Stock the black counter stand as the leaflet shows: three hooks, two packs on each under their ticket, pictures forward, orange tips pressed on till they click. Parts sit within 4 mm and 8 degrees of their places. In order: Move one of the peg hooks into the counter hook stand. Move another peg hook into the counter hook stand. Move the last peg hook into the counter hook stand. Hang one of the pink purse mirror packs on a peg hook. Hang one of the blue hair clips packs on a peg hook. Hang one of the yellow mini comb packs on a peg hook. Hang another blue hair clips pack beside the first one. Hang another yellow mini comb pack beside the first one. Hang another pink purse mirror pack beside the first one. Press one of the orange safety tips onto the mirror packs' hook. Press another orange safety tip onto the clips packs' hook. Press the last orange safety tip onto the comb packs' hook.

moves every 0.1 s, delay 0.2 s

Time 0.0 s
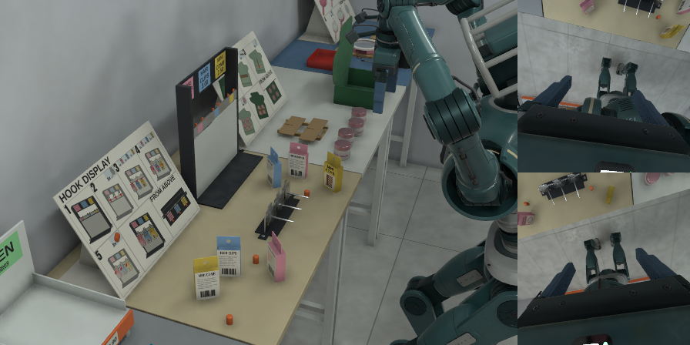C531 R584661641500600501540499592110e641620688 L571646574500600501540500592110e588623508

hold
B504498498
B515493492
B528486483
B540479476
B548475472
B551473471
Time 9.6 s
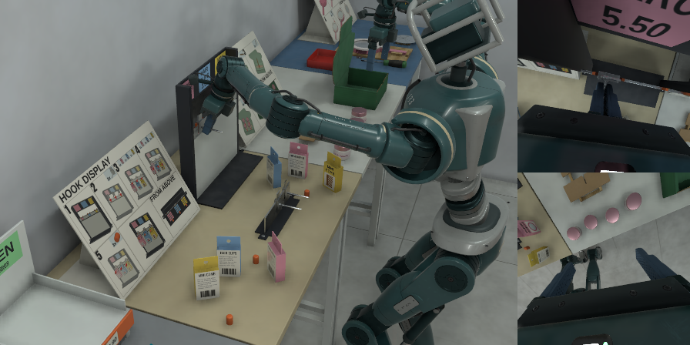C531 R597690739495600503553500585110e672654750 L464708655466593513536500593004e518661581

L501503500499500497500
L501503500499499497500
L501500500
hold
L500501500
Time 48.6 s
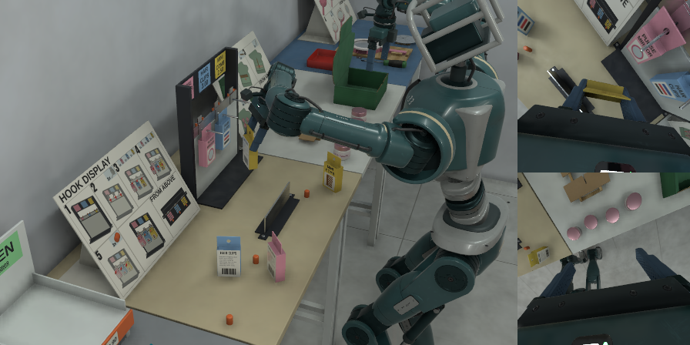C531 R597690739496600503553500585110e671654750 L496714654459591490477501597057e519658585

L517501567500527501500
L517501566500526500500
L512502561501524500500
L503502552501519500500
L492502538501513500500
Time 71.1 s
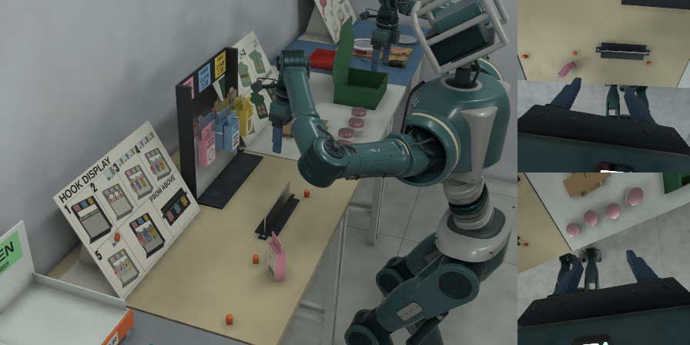C531 R604690730496600503552500585079e677657742 L524690597496600503552500585079e540663527

B473510500
hold
hold
hold
hold
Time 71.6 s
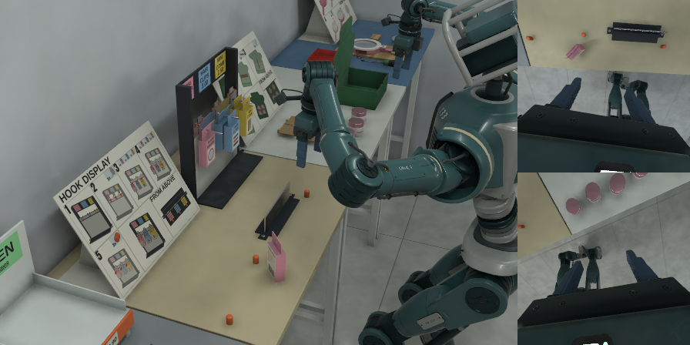C531 R613690719496600503552499586079e685657732 L532690587495600503552500585079e548663517

hold
hold
hold
L498504498501497501500
L497509495501494502500
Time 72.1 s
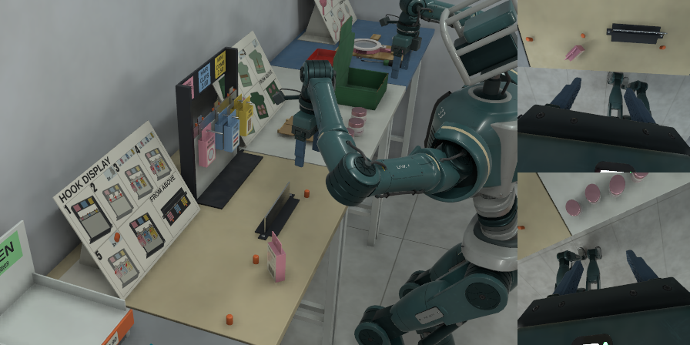C531 R612690720496600503552500586079e685657732 L531690588496600503552500585079e548663517

L494516492502490504500
L491522489503486506500
L488529485503482507500
L486535481503477509500
L483541478502473511500
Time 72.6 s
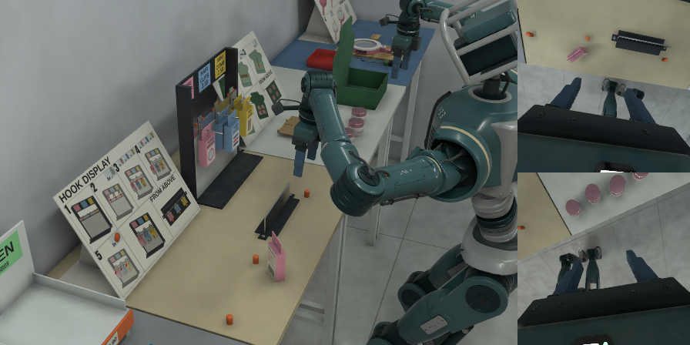C531 R612690720496600503552500586079e685657732 L528698584488599505536500593079e552669510

L482544476501471512500
L483541476500473512500
L485536478499476511500
L488529482499480509500
L491523486499484507500
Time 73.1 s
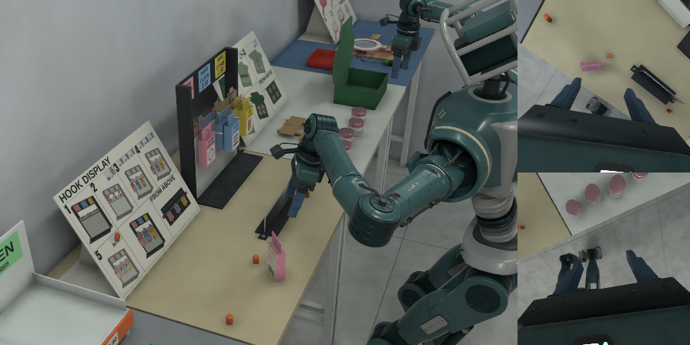C531 R612690720496600503552500586079e685657732 L519720571467594496487500599079e559679502

L494516490499489505500
L496511493499493503500
hold
hold
hold
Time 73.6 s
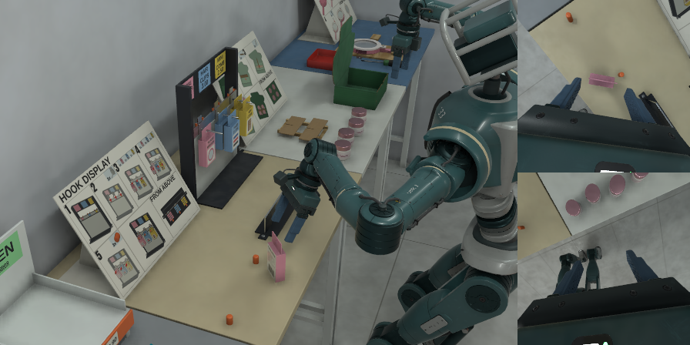C531 R612690720496600503552500586079e685657732 L515730565460591485465500594079e560680502

hold
hold
L500500501
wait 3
L498510499500499500500
L496520498
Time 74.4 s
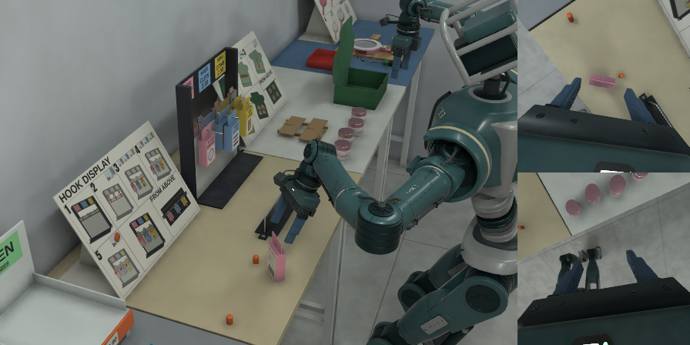C531 R612690720496600503552500586079e685657732 L515730565460591485465500594079e560680502

L494527497500499500500
L494530497500499500500
L495528497
L496522497500499500473
L498512498
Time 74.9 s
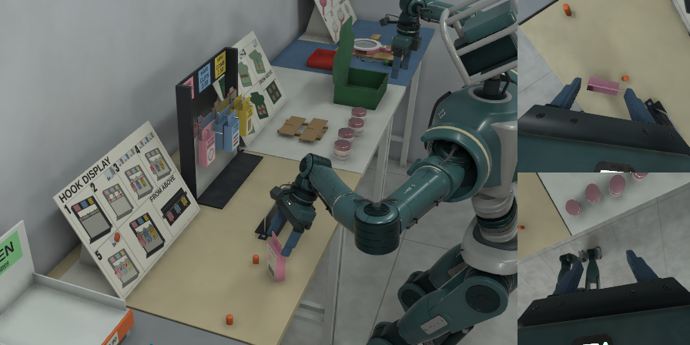C531 R612690720496600503552500586079e685657732 L513742564461591484463500593079e559682503

L499504500
hold
L500500500
hold
L500498500
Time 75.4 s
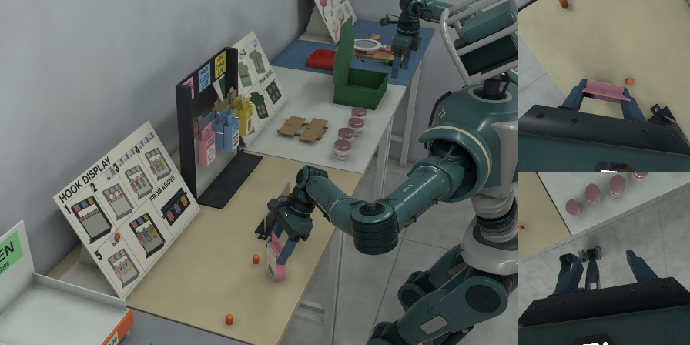C531 R612690720496600503552500586079e685657732 L512747564461591484462500593057e558682503

L500489500500500500493
L499478502500500500504
L495469513500503500500
L489466527499507500500e482486518
L482473543499511500500e471479529
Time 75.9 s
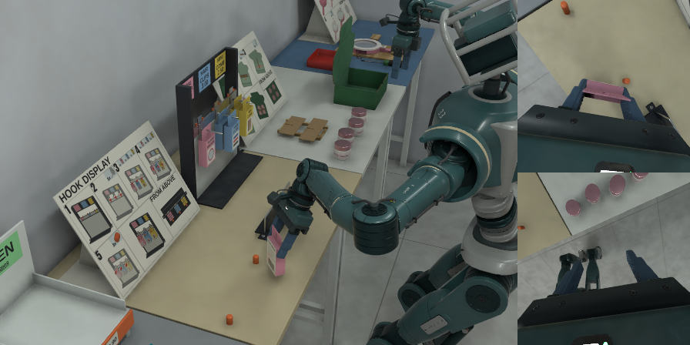C531 R612690720496600503552500586079e685657732 L511739566460591485464500593057e558681504

L477482554500513500500e466481540
L476487558500515500500e468484544
L477488559500515500500
L477488560501515501500
L476488561501516501500
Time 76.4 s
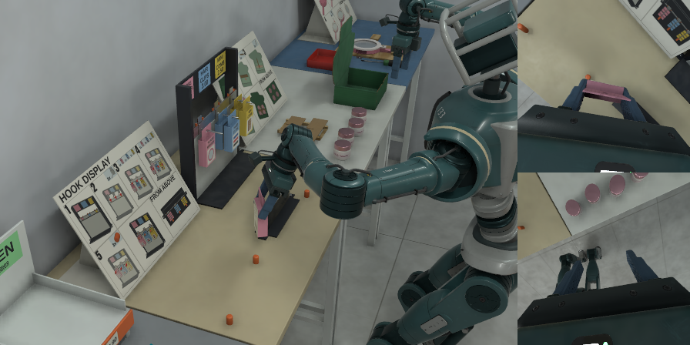C531 R612690720496600503552500586079e685657732 L498727597458591495490501599057e541671524

L476487560501516500500
L476487560500515500500
L476488559500515501500
L477488559501515501500e494495551
L479489554501514501500
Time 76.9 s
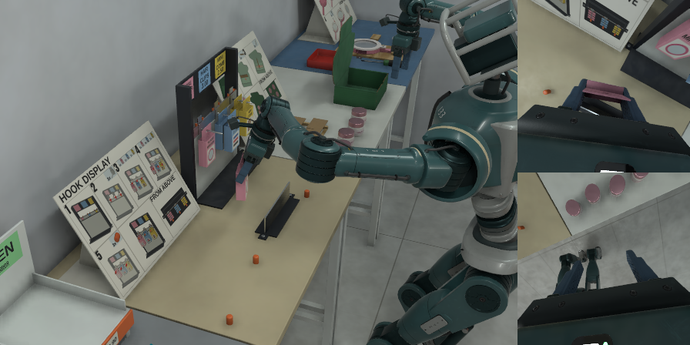C531 R612690720496600503552500586079e685657732 L486721626459591506516501599057e532668552

L480489548501512501500
L485492535501509501500
L490495522500506501500
L495498510
hold
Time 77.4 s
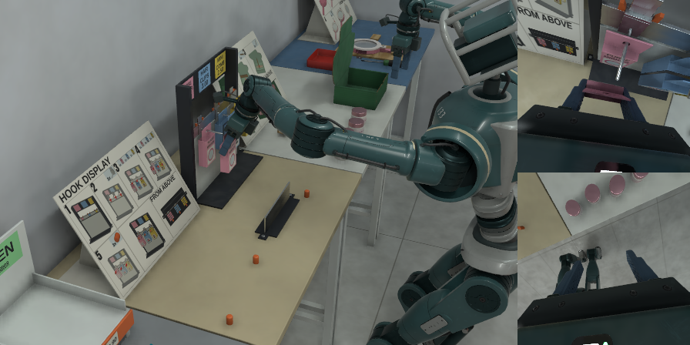C531 R612690720496600503552500586079e685657732 L478716648460591514535500594057e532667573

hold
hold
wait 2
L499500499
hold
hold
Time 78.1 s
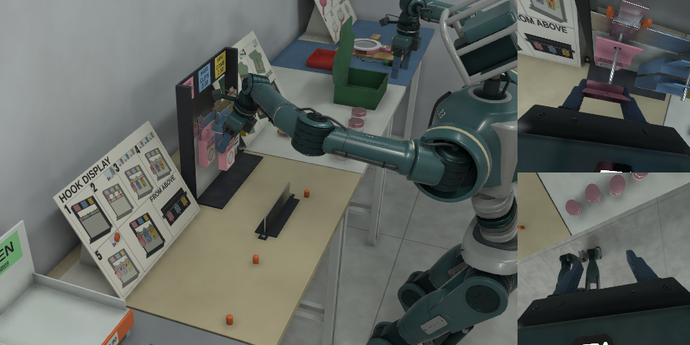C531 R612690720496600503552500586079e685657732 L478716649460590515535501594057e532668573

hold
L498501504501501500500
L495502507
L492502508
L490501506
L488501505
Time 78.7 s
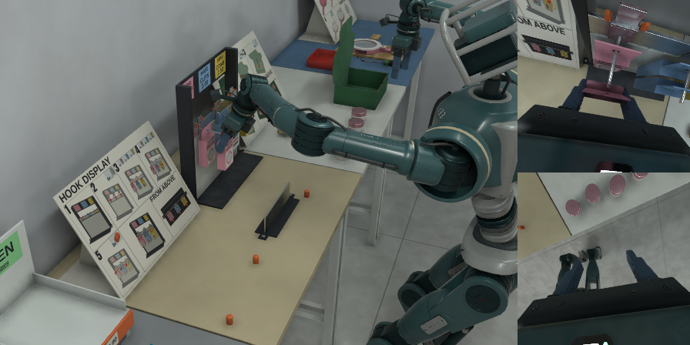C531 R612690720496600503552500586079e685657732 L476717651460590516536500593057e533669576

L487501505
L492500503500500501500
hold
hold
L500500500500500500511
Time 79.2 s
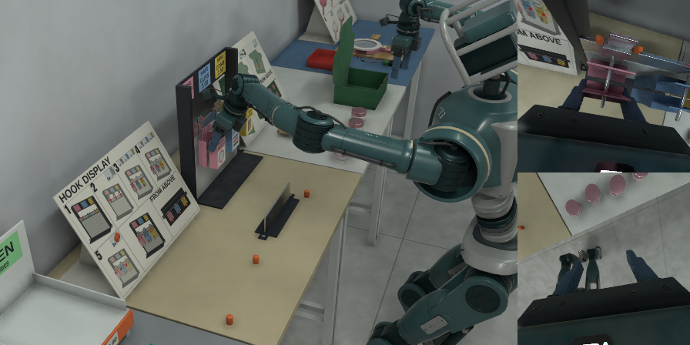C531 R612690720496600503552500586079e685657732 L471717653460590516536500593057e533670581

hold
L500500500
hold
L501500499500500500511
L510498496
